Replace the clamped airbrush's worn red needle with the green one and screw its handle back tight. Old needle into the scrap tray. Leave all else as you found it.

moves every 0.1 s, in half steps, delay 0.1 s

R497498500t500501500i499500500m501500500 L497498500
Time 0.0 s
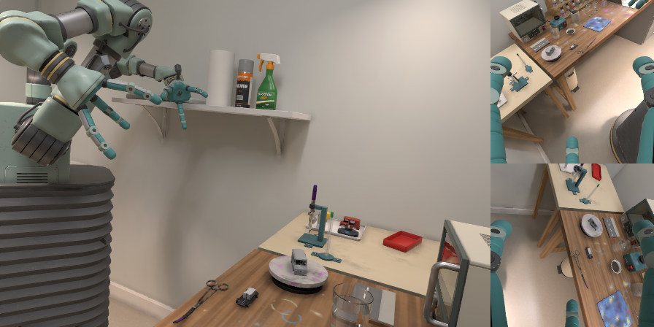C508 R440510420572559535547496412142t500418647i571541647m429541647e422446456 L447495530539549422422471444142t500582647i571459647m429459647e356458591

R502498507t500509500i492496500m508496500
R511498519t500512500i490494500m510494500
R513498523t500511500i491494500m509494500
Rt500508499i491495499m509495499
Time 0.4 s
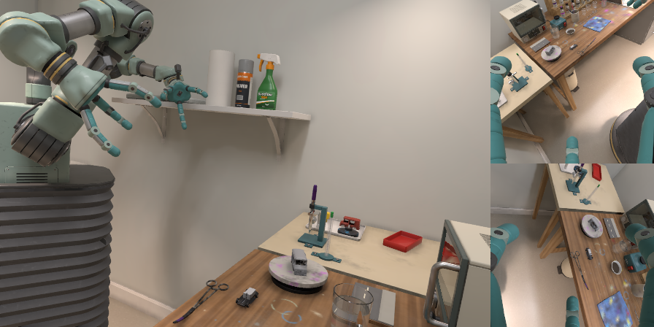C508 R441510421572559535547496412128t500428647i562536647m438536647e423446458 L447495530539549422422471444142t500582647i571459647m429459647e356458591

Rt500506500i491495500m509495500
Rt500505500i491495500m509495500 L497496498
Rt500506500i490494500m510494500
Rt500507500i490494500m510494500
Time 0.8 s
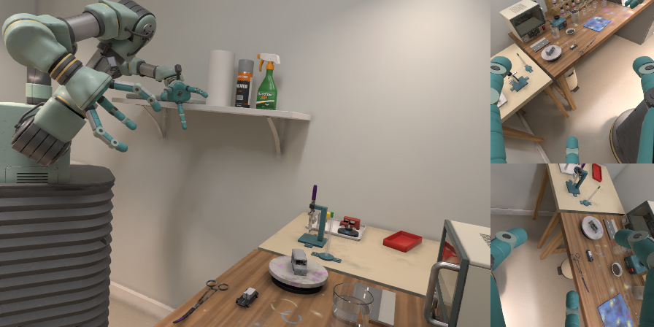C508 R442510423572559535547496412108t500436647i552530647m448530647e424447461 L447495530539549422423471444142t500582647i571459647m429459647e356458591

Rt500508500i490494500m510494500
Rt500508500i490494500m510494500
R497496500t500508500i490494500m510494500
R496496499t500508500i490494500m510494500
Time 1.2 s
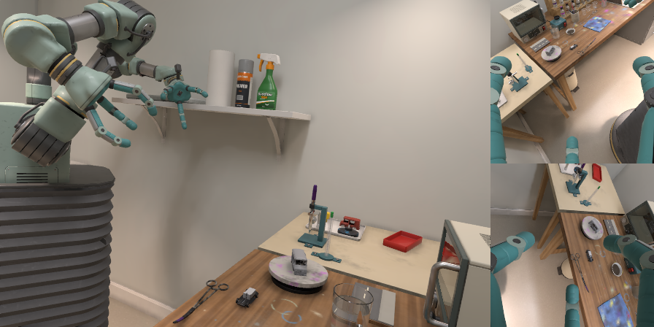C508 R442510423572559535547496412083t500445647i541523647m459523647e424447461 L447495530539549422422471444142t500582647i571459647m429459647e356458590

Rt500508500i489494500m511494500
Rt500511500i489494500m511494500
Rt500512500i489494500m511494500
Rt500512500i490494500m510494500
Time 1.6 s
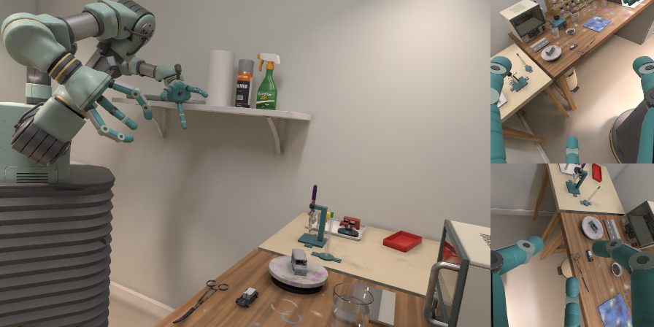C508 R442510423572559535547496412058t500456647i529517647m471517647e423447461 L447495530539549422422471444142t500582647i571459647m429459647e356458590

Rt500512500i495497500m505497500
Rt500512500i496497500m504497500
Rt500510499i498499499m502499499
Rt500510496i484491493m516491493
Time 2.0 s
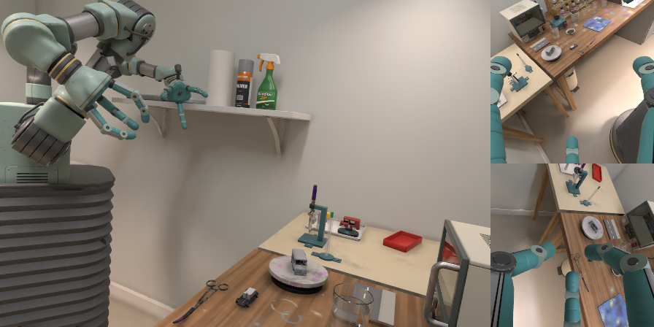C508 R442510423572559535547496412036t500471647i521512647m479512647e423447461 L447495530539549422422471444142t500582647i571459647m429459647e356458590

R497498498t500504500i499500500m501500500
R492498494500502503500t500507498i491495496m509495496
R489500489501506506500t500496502i507504503m493504503
R485500480501510508500t500499501
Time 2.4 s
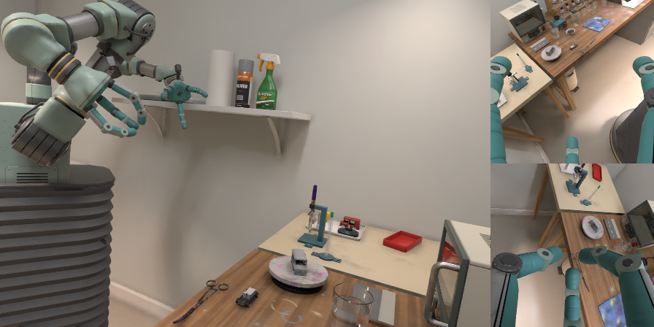C508 R442510422572560535546496412020t500479645i514508644m486508644e423447460 L447495530539549422422471444142t500582647i571459647m429459647e356458590

R480502474500514513500e526514493
R472502468502518517500e533516487
R466502463502524520500e538520484
R458500460503528522500e540522481
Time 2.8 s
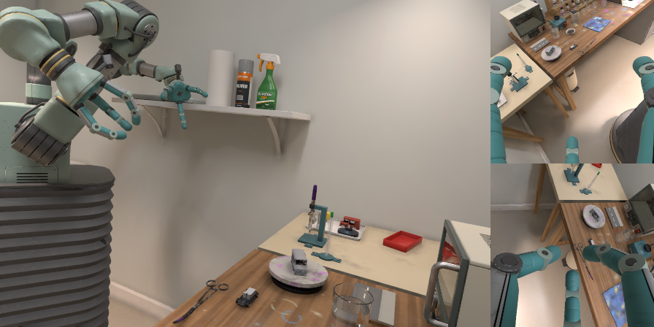C508 R438510418570565530539500408030t500477646i520512647m480512647e426448459 L447495530539549422422471444142t500582647i571459647m429459647e356458590

R452498457501532524500e543524478
R445498457502536530500e547528476
R438496456503540532500e551532471
R431492459503546535500e553536468
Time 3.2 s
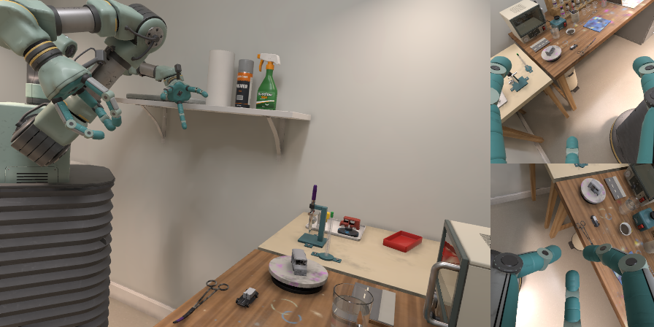C508 R430511411565574518521506402030t500477646i520512647m480512647e432452454 L447495530539549422422471444142t500582647i571459647m429459647e356458590

R424486464502550537500e554540466
R421480471500556538500e557546463
R416474480499560540500e558550462
R415468492500566543500e558554459
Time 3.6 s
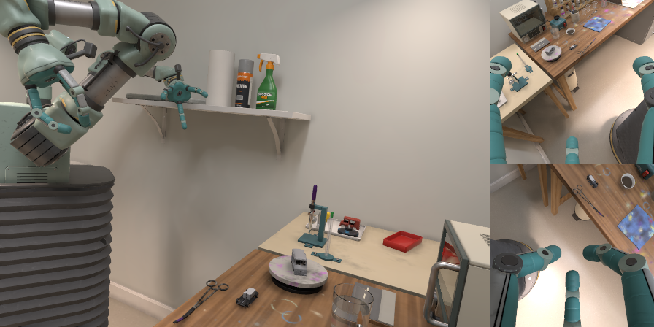C508 R418509405551586503491508401030t500477646i520512647m480512647e440457448 L447495530539549422423471444142t500582647i571459647m429459647e356458590

R416462503497572543500e557558456
R421456517497578543500e556562455
R430452531494582543500e554566451
R439450546491586541500e551568448
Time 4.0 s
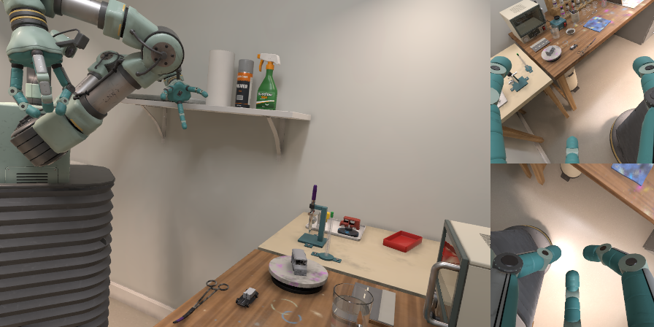C508 R404504405526595486451500413030t500477646i520512647m480512647e449466440 L447495530539549422423471444142t500582647i571459647m429459647e356458590

R450448560486590540500e548572446
R463452573484594536500e542572444
R475462587488598531500e531566438
R486476599491604524500e521556430
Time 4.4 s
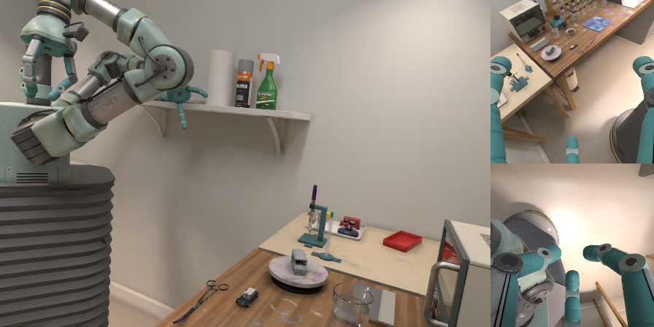C508 R396496415494596474417480448030t500477646i520512647m480512647e456476431 L447495530539549422423471444142t500582647i571459647m429459647e356458590

R499488608495606516500e511546427
R513498617498606509500e503536428
R532510621499606504500e497532432
R552518619499604502500e494530437
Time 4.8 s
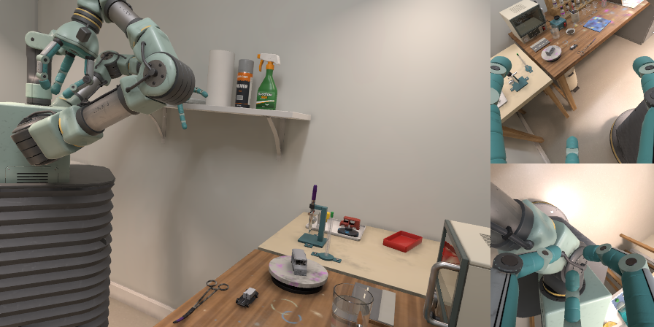C508 R396494433470594481405470503030t500477646i520512647m480512647e458484419 L447495530539549422422471444142t500582647i571459647m429459647e355458590

R572526625502600497500e494524447
R594530642511596489500e495514471
R616530657516590480500e497502490
R633532658519586472500e499494502
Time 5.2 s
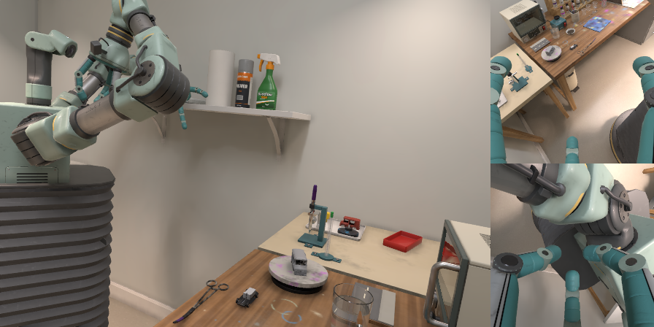C508 R409498454467594501421471553030t500477646i520512647m480512647e457488410 L447495530539549422423471444142t500582647i571459647m429459647e355458590

R645532642517580468500e499492504
R654534621516574464500e499492504
R658534596514568463500e499496504
R657530575511564460500e499494504
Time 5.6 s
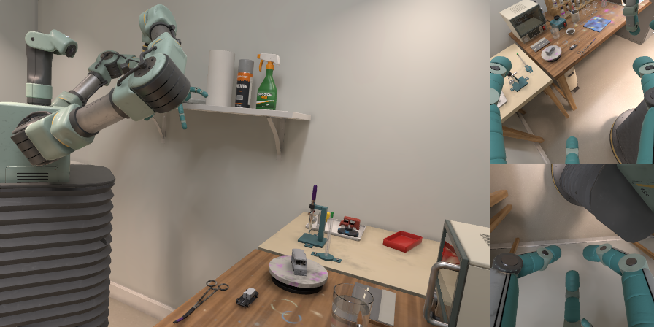C508 R434504477487597519447477582031t500477646i520512647m480512647e457487411 L447495530539549422423471444142t500582647i571459647m429459647e355458590

R649526556508558461500e498494503
R639520540507550462500e499494504
R627518526506544464500e499496504
R614512516503538467500e499496504
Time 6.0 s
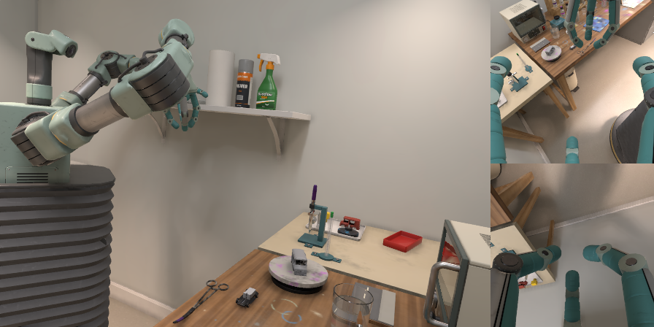C508 R459510485513597522472482594031t500477646i520512647m480512647e456486411 L447495530539549422423471444142t500582647i571459647m429459647e355458590

R598508508503532470500e499496504
R582504503503526474500e499496504
R564502499502520478500
R547502499500514484500
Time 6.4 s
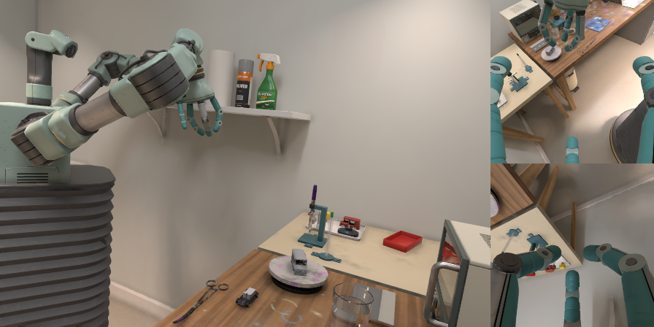C508 R476512486532593519487485598031t500477646i520512647m480512647e456486411 L447495530539549422423471444142t500582647i571459647m429459647e355458590

R530500498499508489500
R516498500
R504496501501502496500
hold
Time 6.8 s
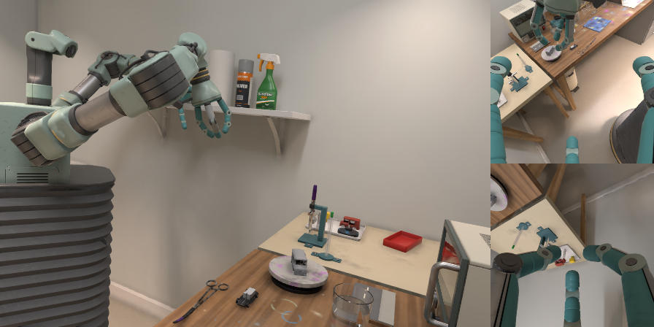C508 R482512486538591517491486599031t500477646i520512647m480512647e456486411 L447495530539549422423471444142t500582647i571459647m429459647e355458590

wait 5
R497496500
hold
hold
B500498501
B503492504
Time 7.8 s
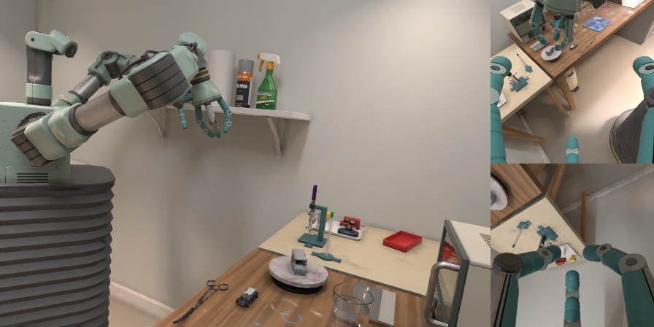C508 R482512486539591517491485598031t500477646i520512647m480512647e456486411 L447495530539549422423471444142t500582647i571459647m429459647e355458590

B506482509
B510471515
B513461520
B516453525
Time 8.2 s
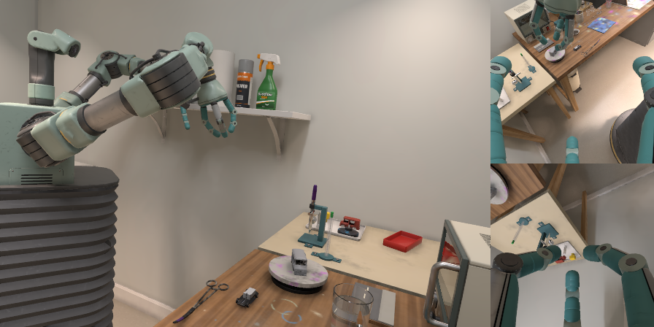C508 R488512485539590518488486598031t500477646i520512647m480512647e463486409 L452495528541549423424471441142t500582647i571459647m429459647e358458586

B518446528
B520441531
R496496499 B522438532
B523437533
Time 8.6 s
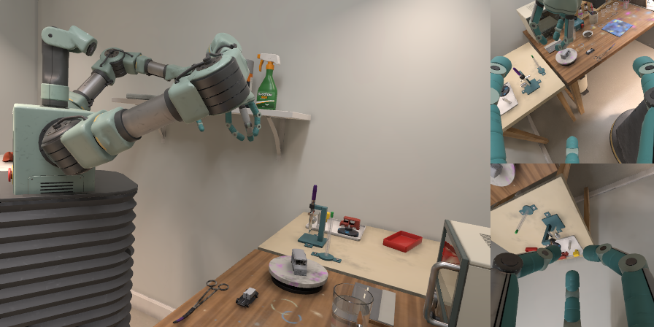C508 R507512480536591522479485597031t500477646i520512647m480512647e487486404 L467495520548549427430471435142t500582647i571459647m429459647e368458571

B522438533
B521440532
B519445529
B517451526
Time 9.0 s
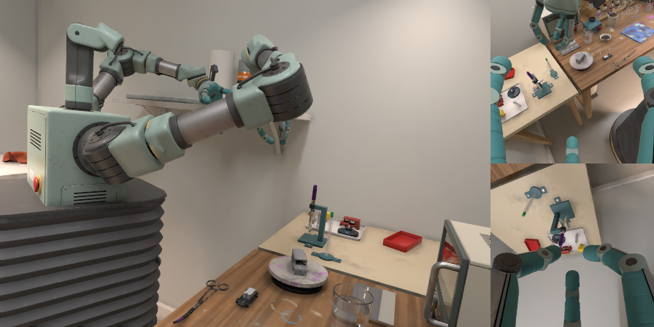C508 R529512478534591525470485594031t500477646i520512647m480512647e516486400 L486495514555549432437471428142t500582647i571459647m429459647e381458555

B514458522
B511467517
B508477512
B504488507
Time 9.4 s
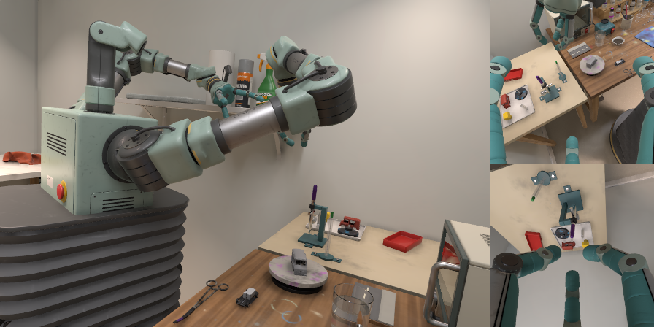C508 R542512477532591527464485592031t500477646i520512647m480512647e536485399 L497495510559549436441471425142t500582647i571459647m429459647e390458544

hold
hold
hold
hold
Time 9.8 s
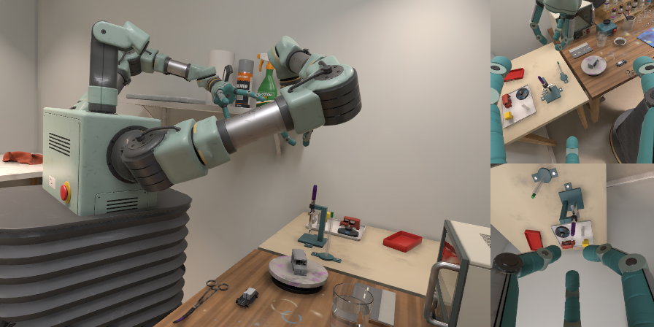C508 R542512478533591527463485592031t500477646i520512647m480512647e539485399 L496495511559549436442471424142t500582647i571459647m429459647e391458543

hold
hold
hold
hold
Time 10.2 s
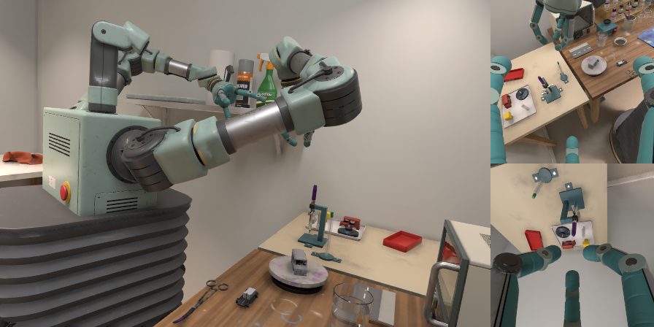C508 R543512478532591527464485592031t500477646i520512647m480512647e539486399 L498495510559549436442471424142t500582647i571459647m429459647e392458542

hold
R505508509499510507500t500502500i498498499m502498499
R515520520499520514500t500506498i492495497m508495497 L498498499
R528536532496536525500t500502499i497498499m503498499
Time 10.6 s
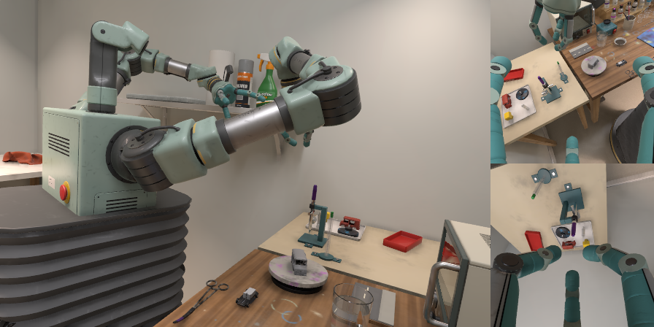C508 R544513478531591527466485593029t500477646i519511646m481511646e540486399 L497495510559549436442471424142t500582647i571459647m429459647e392458542

R537548544495548532500t500499501i501501501m499501501
R543554552493558535500
R546560554490562535500
R546560554488564534500
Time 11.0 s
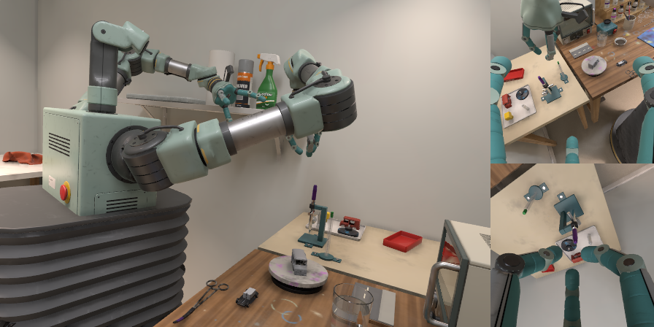C508 R550521485520596517495484599027t500478647i518511646m482511646e541489408 L498495511559549436442471424142t500582647i571459647m429459647e392458542

R546564554488564531500
R545572553485562529500
R541580548486558525500
R530582533486544517500
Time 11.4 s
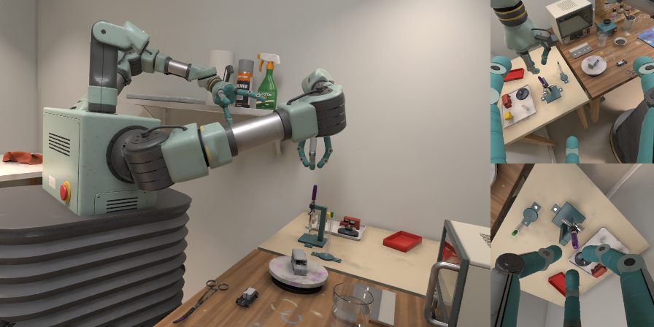C508 R557532493506600505532494595028t500477647i519511647m481511647e541493422 L498495510559549436442471424142t500582647i571459647m429459647e392458542

R517578521493526509500
R507568508498512503500
R502556501
R498536499
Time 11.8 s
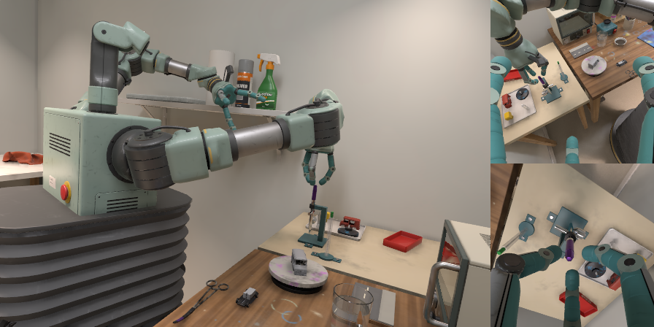C508 R561545497500600500546500589028t500478647i519511647m481511647e542500431 L497495511559549436442471424142t500582647i571459647m429459647e392458542

R498518499500500500500
hold
hold
hold
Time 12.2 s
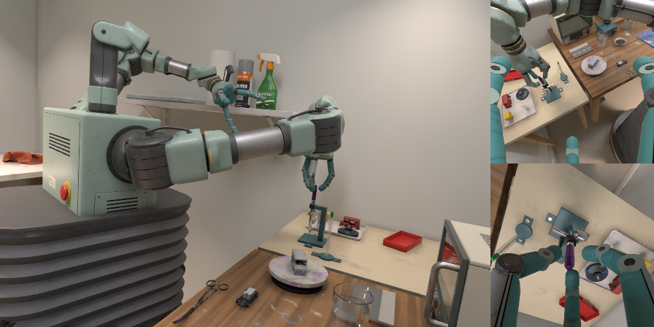C508 R561548497500600500547500588028t500478647i519511647m481511647e543503430 L497495510559549436442471424142t500582647i571459647m429459647e392458542

hold
Rt500506500i496497500m504497500
R498498499
Rt500506500i495497500m505497500
Rt500506500i495497500m505497500
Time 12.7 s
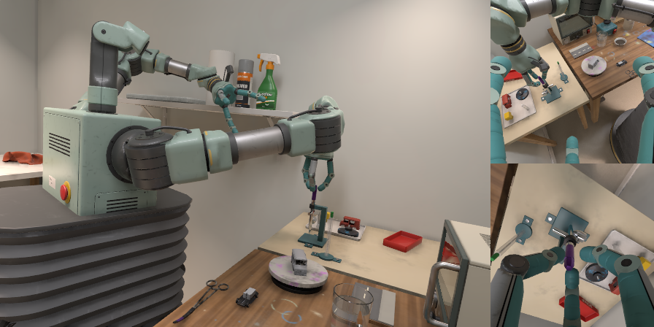C508 R561548497500600500547500589020t500482647i516509647m484509647e543503430 L497495510559549436442471424142t500582647i571459647m429459647e392458542

Rt500506500i495498500m505498500
Rt500506500i495497500m505497500
Rt500501499i495497500m505497500
R499498502i495497500m501499500
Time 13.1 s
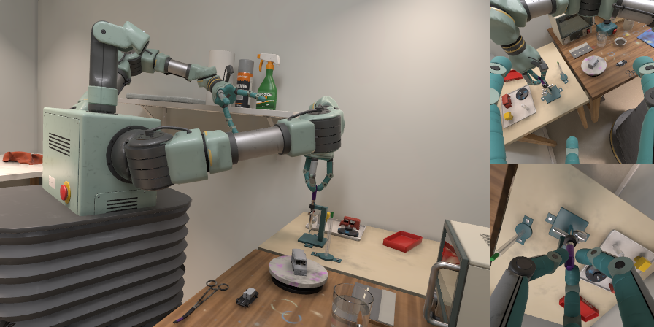C508 R561548497500600500547500589010t500487648i511506647m488507648e543503430 L497495510559549436442471424142t500582647i571459647m429459647e392458542

Ri495497500m500500499
Rt500503499i496498499m503498498
Rt500514494i487493491m516491491
R497498498500498500500t500522488i478488482m526485482
R498498499500480500500t500523487i477487481m527485481
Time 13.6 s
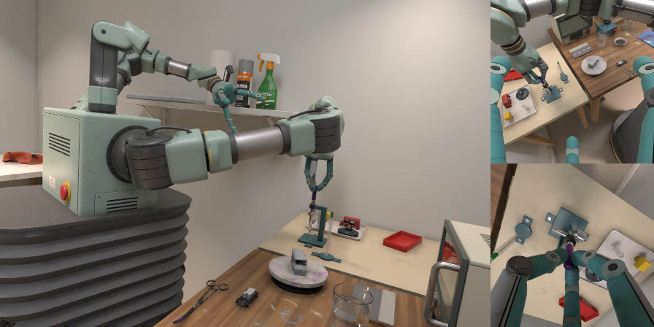C508 R561549497500600500547500589007t500486647i506503647m489506647e543503430 L497495510559549436442471424142t500582647i571459647m429459647e392458542

R500496497500462500500i478487482
R501496498501450498500
R502496497501446498500t500523487i477486481m526484480
R504496498501448498500t500525484i475484477m529482476
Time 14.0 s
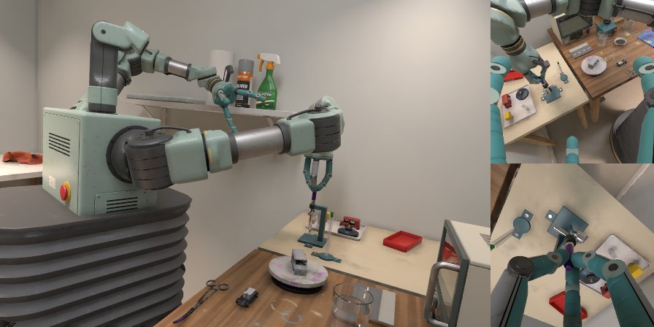C508 R561549497500600500532500595004t500487647i505504646m491506647e543503430 L497495511559549436442471424142t500582647i571459647m429459647e392458542

R504496498501450498500t500528482i473482474m532481472
R507496498501456498500t500529481i473481473m531480472
R507496498501460498500i474481474m529479473
R507496498501462498500i475481474
